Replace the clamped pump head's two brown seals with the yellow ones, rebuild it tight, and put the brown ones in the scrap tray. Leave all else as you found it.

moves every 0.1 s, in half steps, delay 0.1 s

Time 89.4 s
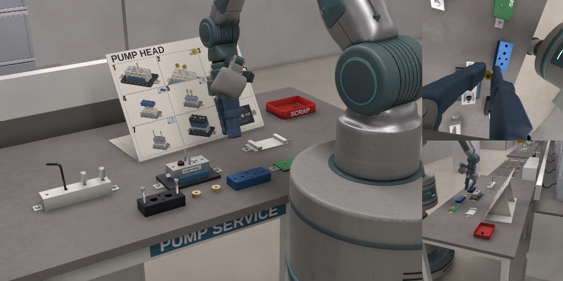C523 R509645592511596474537471412014e535505562

R395510480499486503500
R427528486499490503500
R460538492499492503500
R487530497
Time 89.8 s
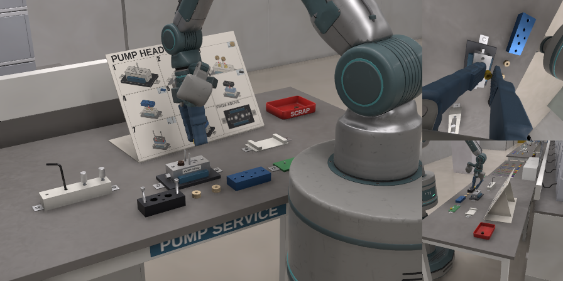C523 R490648589514596475544471415014e523511559

hold
hold
hold
hold
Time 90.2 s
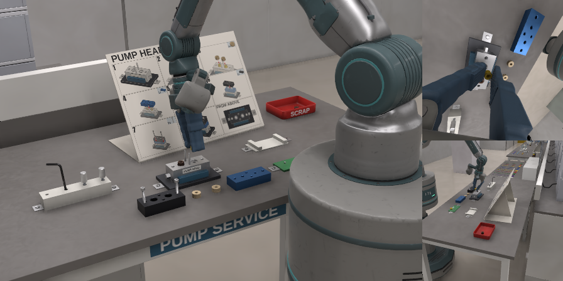C523 R489651589513596475546472416014e521514561

hold
hold
R504498498
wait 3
R504516498
R502534499
R502536499
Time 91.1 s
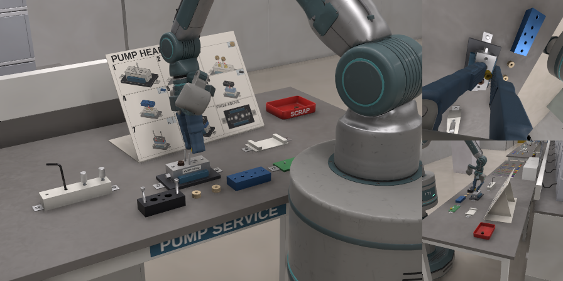C523 R490653588513596475545471416014e520514561

R503522501
R502510499
R504506498
hold
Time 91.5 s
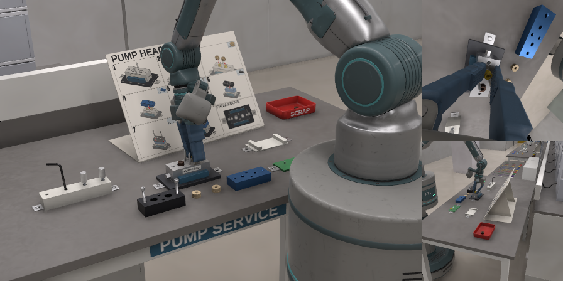C523 R489658589513596475545471416014e518518563

R502500499
hold
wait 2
R502496499500500500510
R502496499500500500507
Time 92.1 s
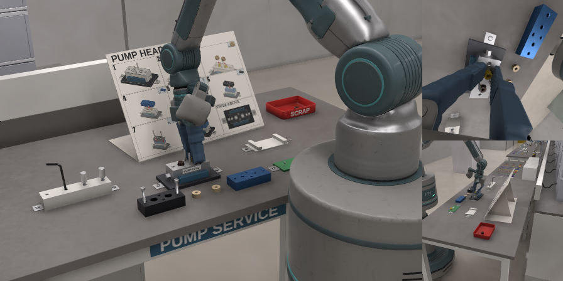C523 R489659589513596475545471416014e518519564

hold
hold
R502498499
R504490495
